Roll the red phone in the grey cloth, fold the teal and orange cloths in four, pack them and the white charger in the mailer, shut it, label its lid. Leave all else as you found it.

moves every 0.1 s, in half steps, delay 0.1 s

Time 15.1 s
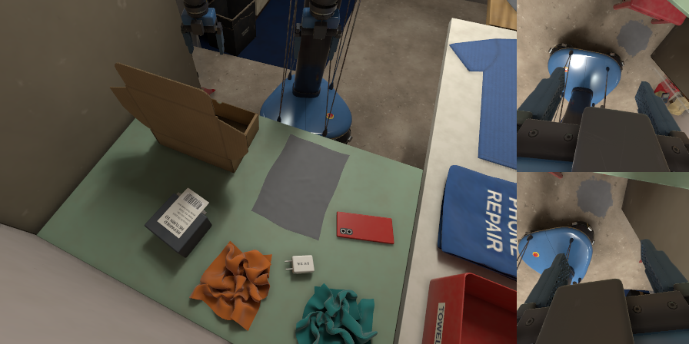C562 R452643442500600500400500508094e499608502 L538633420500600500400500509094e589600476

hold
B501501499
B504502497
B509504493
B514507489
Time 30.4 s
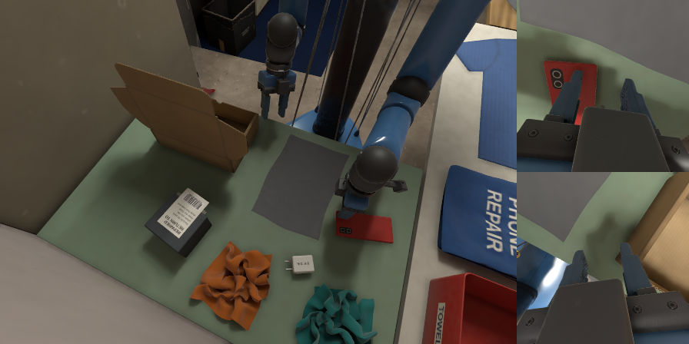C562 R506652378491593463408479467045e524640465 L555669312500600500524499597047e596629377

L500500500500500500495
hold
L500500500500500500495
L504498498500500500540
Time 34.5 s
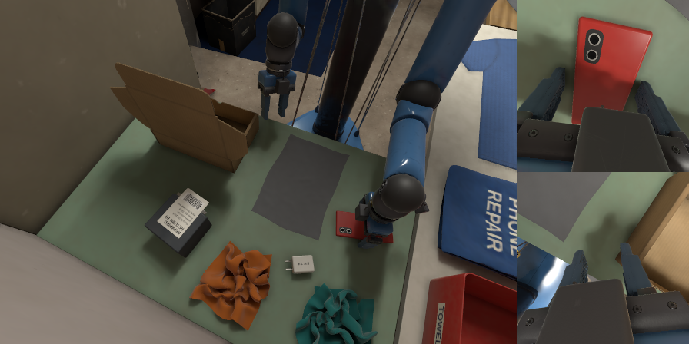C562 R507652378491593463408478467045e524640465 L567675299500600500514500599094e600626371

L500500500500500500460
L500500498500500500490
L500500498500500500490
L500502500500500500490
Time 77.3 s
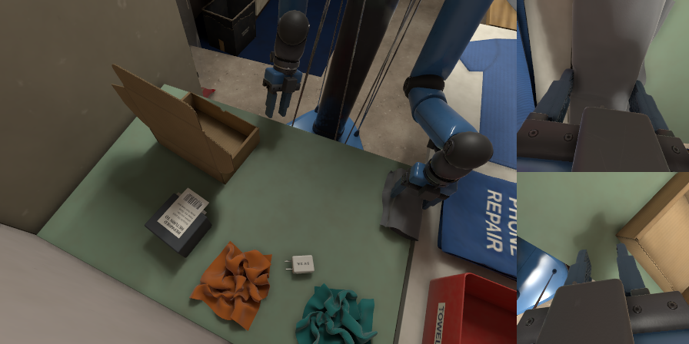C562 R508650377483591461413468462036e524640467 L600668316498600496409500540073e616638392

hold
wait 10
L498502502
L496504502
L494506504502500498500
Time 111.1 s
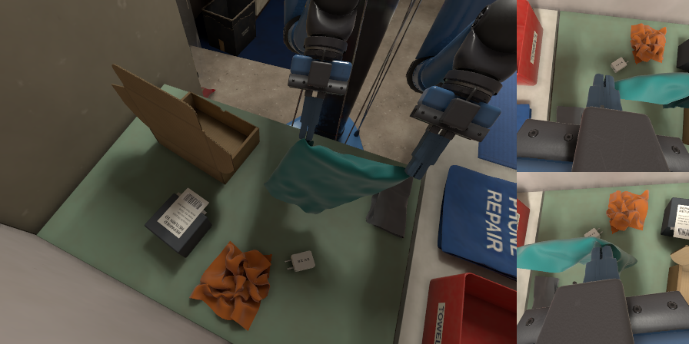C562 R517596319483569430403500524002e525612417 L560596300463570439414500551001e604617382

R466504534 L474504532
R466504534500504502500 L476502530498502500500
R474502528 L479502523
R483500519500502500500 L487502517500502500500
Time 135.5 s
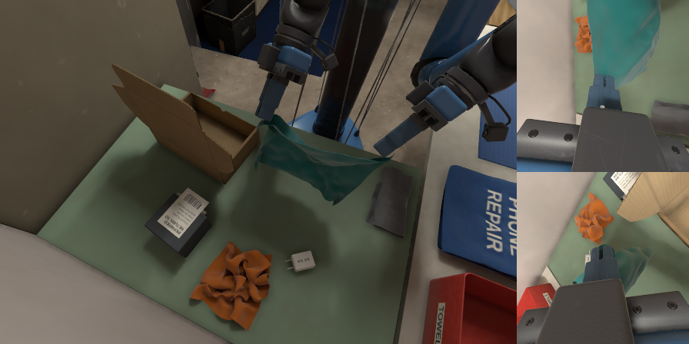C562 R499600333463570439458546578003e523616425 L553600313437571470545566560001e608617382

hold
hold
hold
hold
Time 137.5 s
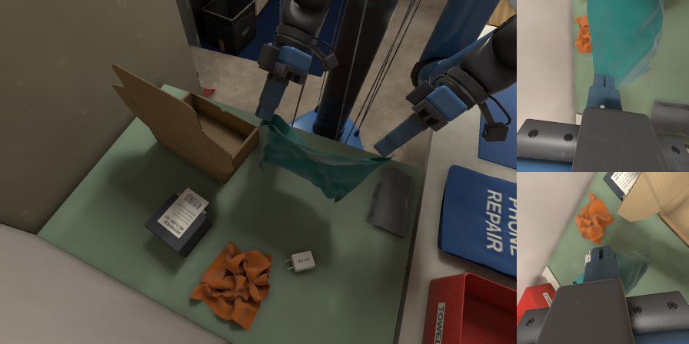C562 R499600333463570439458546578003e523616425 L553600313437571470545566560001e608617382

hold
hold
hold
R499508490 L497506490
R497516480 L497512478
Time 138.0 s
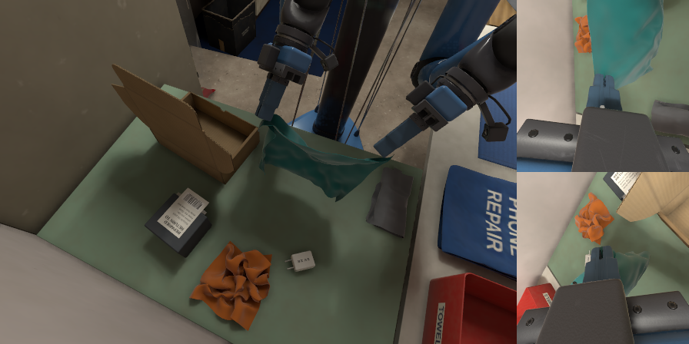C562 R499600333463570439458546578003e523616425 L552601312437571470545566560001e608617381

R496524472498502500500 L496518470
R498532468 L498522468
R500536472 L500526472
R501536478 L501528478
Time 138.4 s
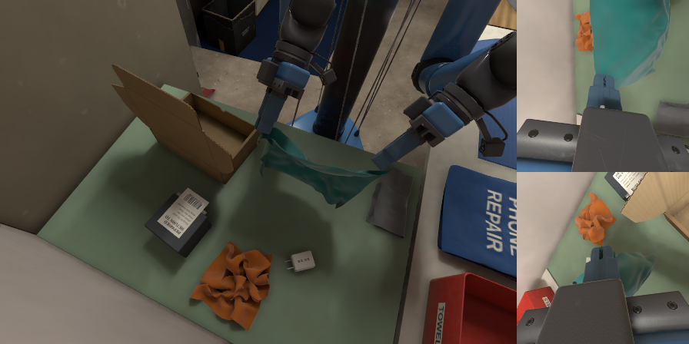C562 R499606327462570439459546579003e523616424 L552604307437571470545566560001e608617380

R501536486 L501530486
R501538490 L501532492
R502540498 L502534500502500500500
R502540506502500498500 L502536506504500498500
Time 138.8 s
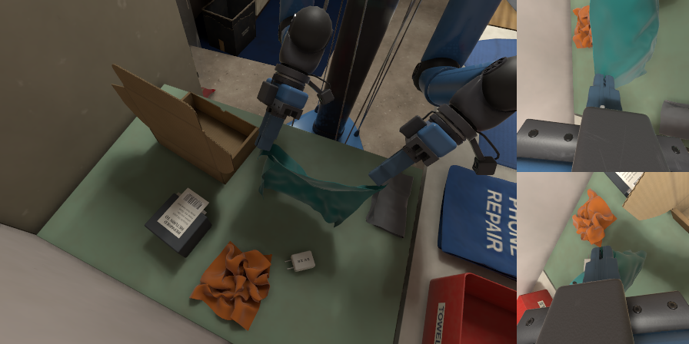C562 R499615323462570439459546579003e523617427 L552612303437571470545566560001e610618382

R507542514 L507540516504500498500
R509546521504500498500 L510542523504500498500
R514546531 L514546533506500498500
R516544535504500498500 L517546539506500498500
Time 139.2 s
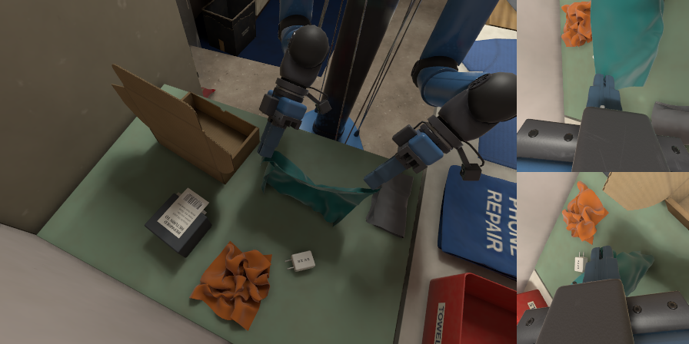C562 R500625327463572441459545580003e523620434 L553621307438573473546563563001e612620389

R516546537504500498500 L519546543506500498500
R517544539504500498500 L521546543506500496500
R517542539504500498500 L519546541506500496500
R516540537506500498500 L517542539508500497500
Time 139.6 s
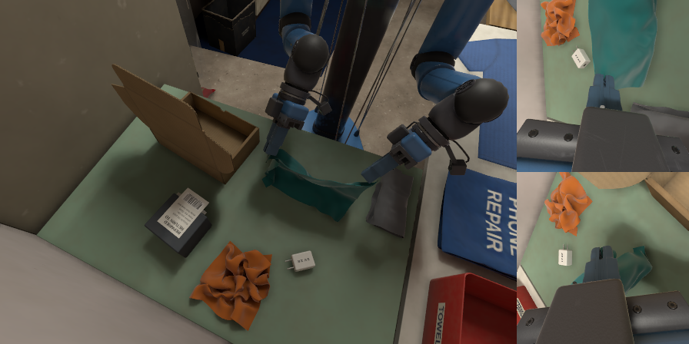C562 R504634334464573443460543581003e524622441 L557631315439576476548559565001e615622397

R516540535508500497500 L519540539508500497500
R516538537510500497500 L519540541508500495500
R517536539510500495500 L519540543510502495500
R519536539510500495500 L519538543510502495500
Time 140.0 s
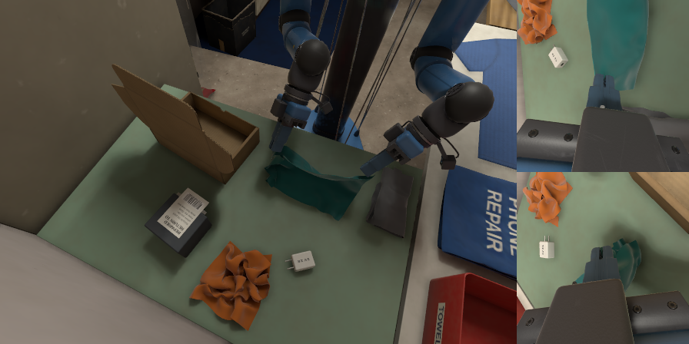C562 R507643342465577447461540583003e524623449 L561640324441578480549554568001e618624406

R519534539510500495500 L519534543510500495500
R517532541510500495500 L519534545510500495500
R519530541510500495500 L519532545510500495500
R519528541510500495500 L519530545510500495500
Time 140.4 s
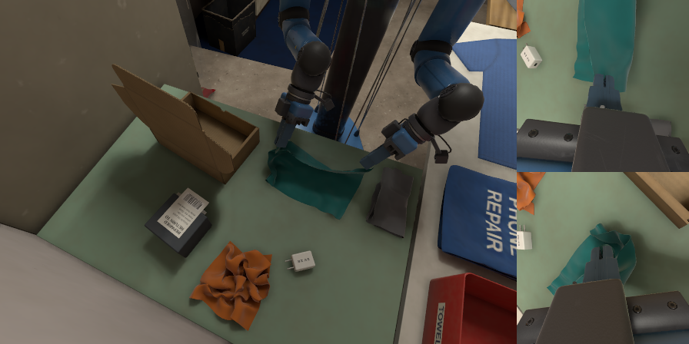C562 R512651352468583453462534586003e524624457 L566649335444582487551547572001e621624417

R519526543510500495500 L521530545510500495500
R519526543510500495500 L521528545510500495500
R519524543510500495500 L521526547510500495500
R519522543510500495500 L521524547510500495500
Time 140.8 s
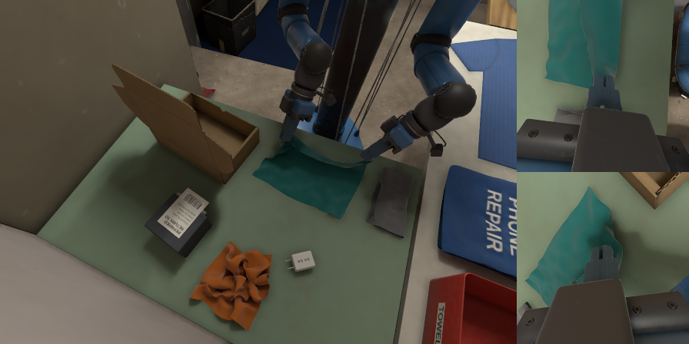C562 R516657361471587459463529588003e523624463 L570655344446584493552540576001e623624425

R519520543510500495500 L521524547510500495500
R519518543510500495500 L519522545510500495500
R519516541510500497500 L519518545510500495500
R519514541508500497500 L519514543508502495500
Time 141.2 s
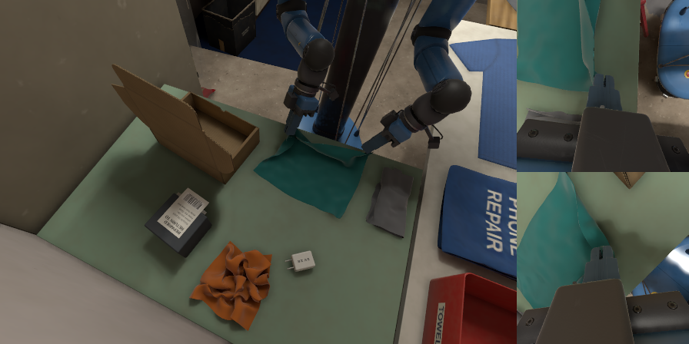C562 R520661371474590465464524590003e522624469 L575660355449586499553532578001e625622433

R518510537506500496500 L517512539508502497500
R516508537506500498500 L516512537506500498500
R514508535506500498500 L516510535504500498500
R514508533504500498500 L514508533504500498500
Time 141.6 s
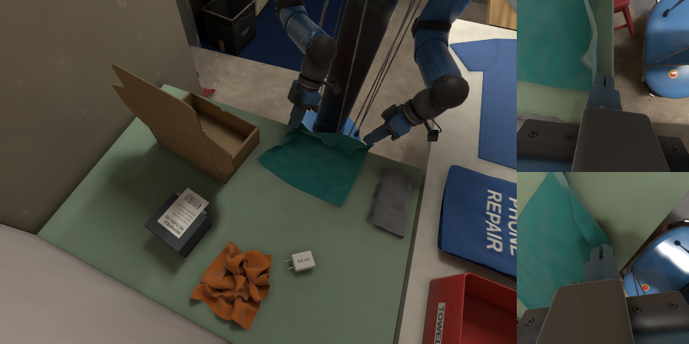C562 R524664379476592470464520591003e521624474 L578663363451587503554528579001e626621439

R512504525504500498500 L512504527504500498500
R507502518 L507502518
R503500508 L503502508502500500500
R500500502 L500500502
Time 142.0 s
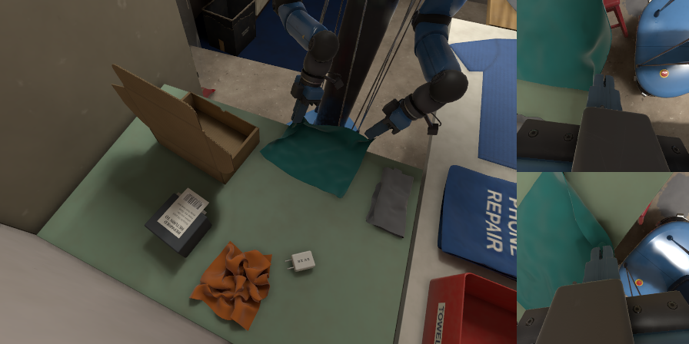C562 R526665384477593472464519592003e520623477 L581664368452588505554526580001e627620443

hold
hold
hold
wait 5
R498492500498502502500 L496492494498502500500
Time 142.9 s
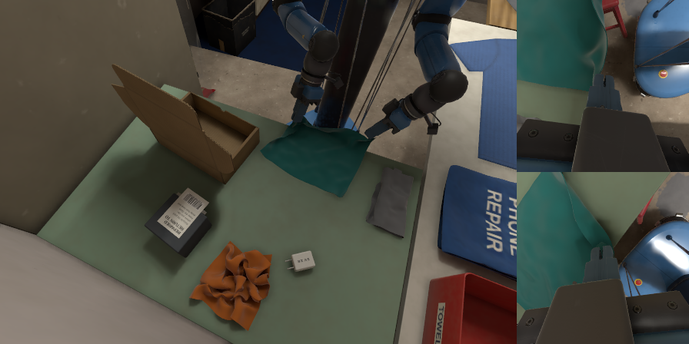C562 R526665384477593472465519592003e520623477 L580664368452588505554525580001e627620443

R496486502496502502500 L491484489496502502500
R492480503496502502500 L487476481494504502500
R488476501494504502500 L482470475494504504500
R488474499492506503500 L480472473494504504500
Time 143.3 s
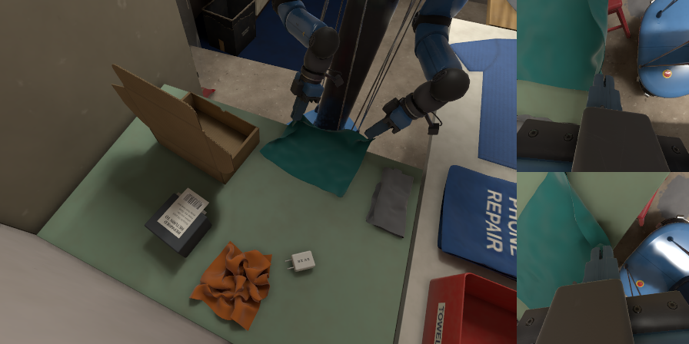C562 R524661384475592470466521592003e519623478 L578660365451587503556529578001e626621439

R486476499492506505500 L480474473494504502500
R486480497496504504500 L478478471494506502500
R486480495498504502500 L476480469496506502500
R481480489498506500500 L476482469500506502500
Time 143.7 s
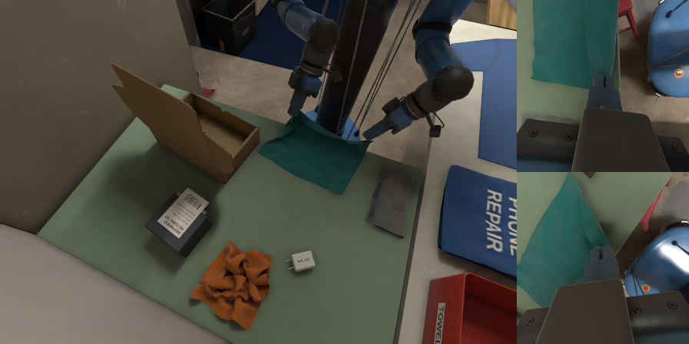C562 R522656384472590467469524592003e520623478 L573655359449586501558534574001e625623432

R479482483500506500500 L476484469500506500500
R477484479500506500500 L474486468500506500500
R477486477500506500500 L474488470500506500500
R479494477502506500500 L476494469502506500500
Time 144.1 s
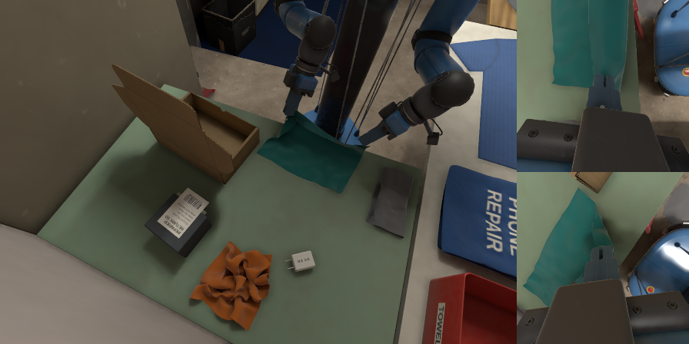C562 R517653381470590467472525593003e521623475 L569652353449586503561534572001e623624424

R478500475504504498500 L478500467504504498500
R478504473506504498500 L478504465506502496500
R478508471508504495500 L476506465508502495500
R480510469508502495500 L478510467508504495500
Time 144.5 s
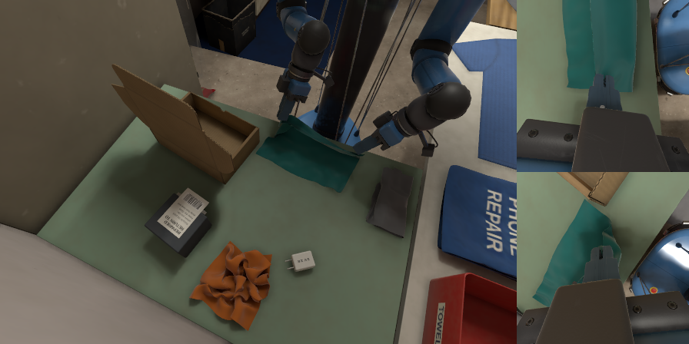C562 R512653374471591472477522595003e523624465 L563652345451587508564530571001e618624410

R480512469508502495500 L480512469508504495500
R480514471508502495500 L480512471508502495500
R480516475508502495500 L480514471508502494500
R483520479510502495500 L482520475508500494500
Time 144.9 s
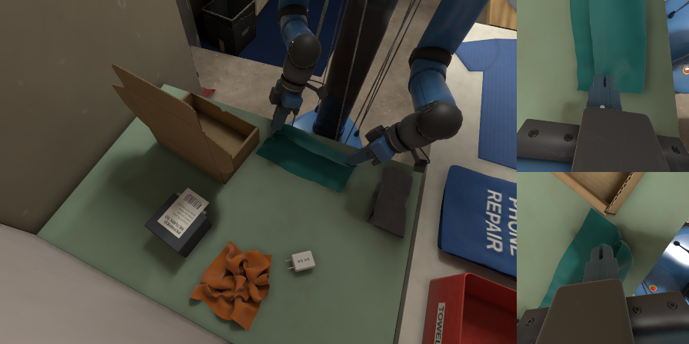C562 R508655368474594477479517596003e524624458 L559654339453587514566524571001e615623402

R485524479510500493500 L484526477510500493500
R485528479510500493500 L484530477510500493500
R485530481510500493500 L485530479510500493500
R489526487508500494500 L489526485508500495500
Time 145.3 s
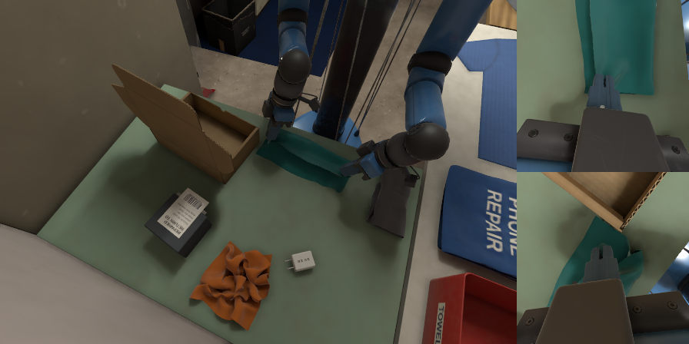C562 R504662363478597486480510597003e522623448 L554660333458588521567514572001e610621392

R494518492 L493518490504500496500
R498508498502500500500 L498508496502500498500
R500502500
hold
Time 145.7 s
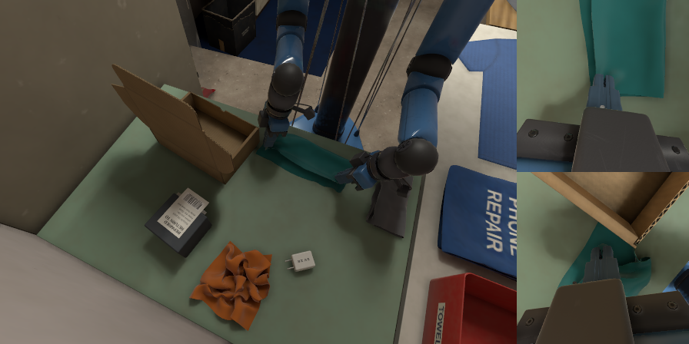C562 R502665361480597489480507598003e522623446 L553664331460589524568510573001e609620389

L500500500
L500502500
R500504498502500498500 L500504500502500498500
R498508498504500496500 L498508498504500498500
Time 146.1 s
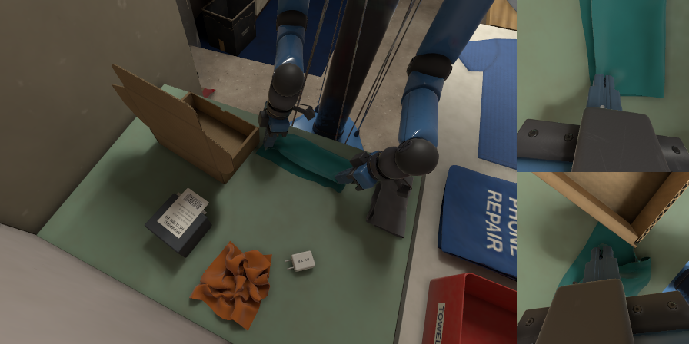C562 R503665361480597489480507598003e522623446 L553664331460589524568510573001e609620389

R498512498506500496500 L498514496506500496500
R498518498506500496500 L498518498508500494500
R498520496508500495500 L496520498508500494500
R498518496508500494500 L496518496506498496500
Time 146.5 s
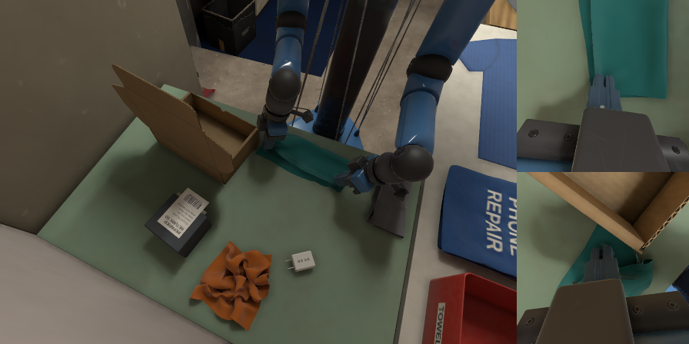C562 R502669361484598493480504598003e521622443 L552668330464589529568504573001e607618386

R498512498506500496500 L498514496506498496500
R498508500504500498500 L500508498
R500504500 L500504500
hold
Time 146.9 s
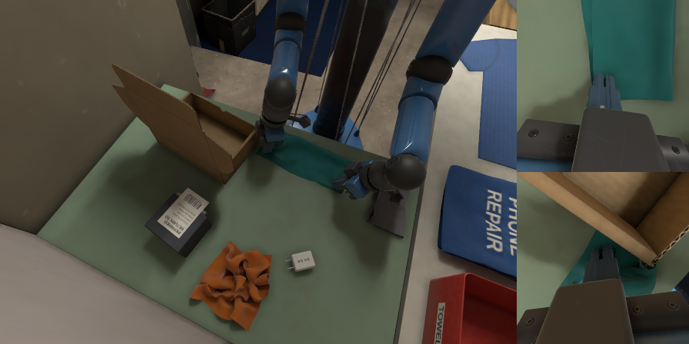C562 R502671360487599497480500598003e520622441 L552670329465589531567500574001e606618384

hold
hold
R500500500500500500540 L500498498502502500529
R498500500500500500540 L498498496
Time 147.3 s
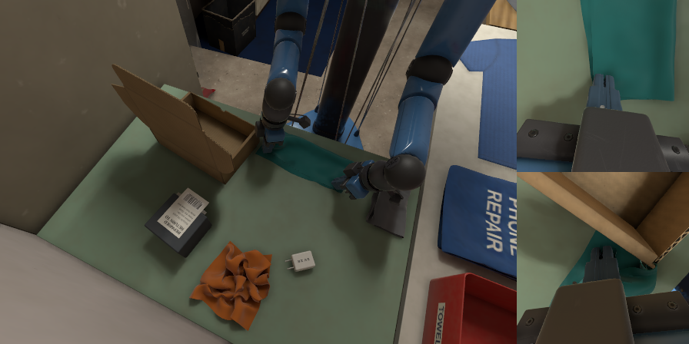C562 R502672360487599497480500598003e521622441 L552670329466588532568500573001e606617383

R498500500500500500540
R500500500500500500540
R500500500500500500527
hold
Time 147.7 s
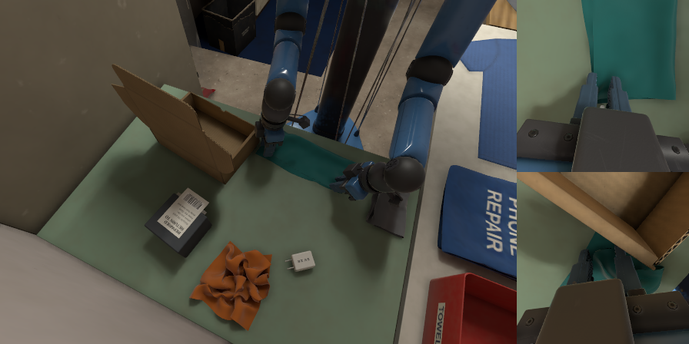C562 R502672360487599497480500598038e520622441 L552670329466588532568500573025e605617383

hold
hold
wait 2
R502494500 L502494500
R502488500 L504490500
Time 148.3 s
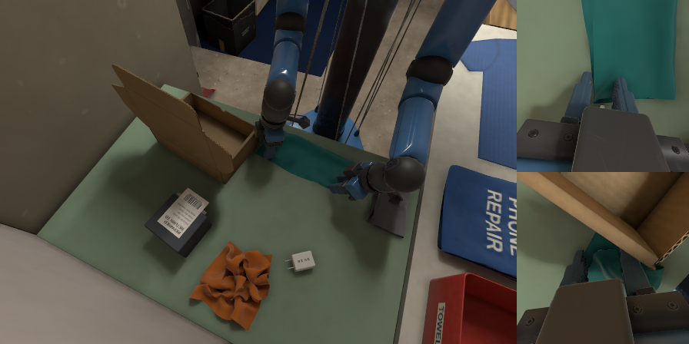C562 R502671360487599497480500598044e520622441 L552670329466588532568500573030e605617383

R502480502 L504486500498500498500
R502476502 L504482498496500496500
R504476502500496502500 L504480500496498496500
R504476502500492502500 L506480500496498496500
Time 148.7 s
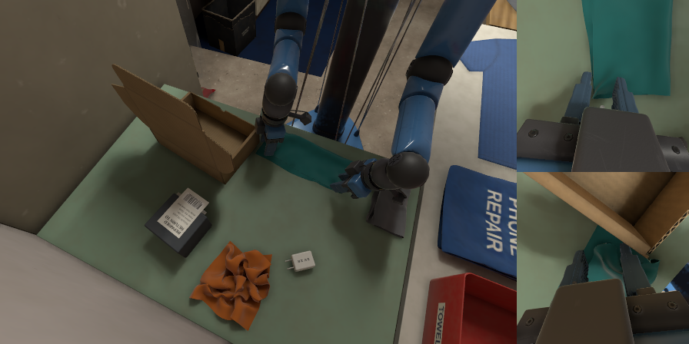C562 R502667360487599497480500598044e521622441 L553667329467589530568500573030e605617383

R504476500500482502500 L506482500496498494500
R504476502500474504500 L506484502496496494500
R506476502498470504500 L508484501495496492500
R508476503498470502500 L508482503494496492500
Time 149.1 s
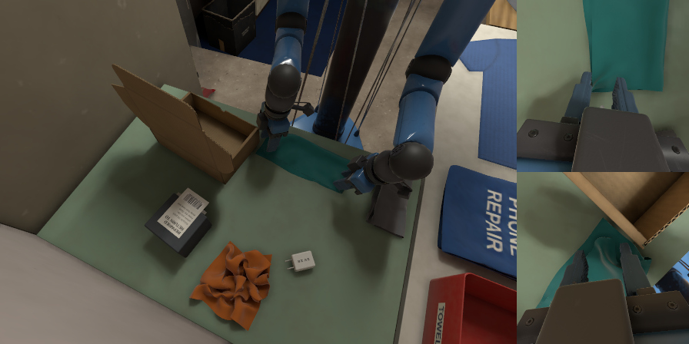C562 R503662361485599494465500594044e521622441 L554663329470592526566500575030e606618385

R508476505498470502500 L506482504494496492500
R508476507498470504500 L508484503494494492500
R508476507498470504500 L508486505494494492500
R510476505496470502500 L508486507495496492500
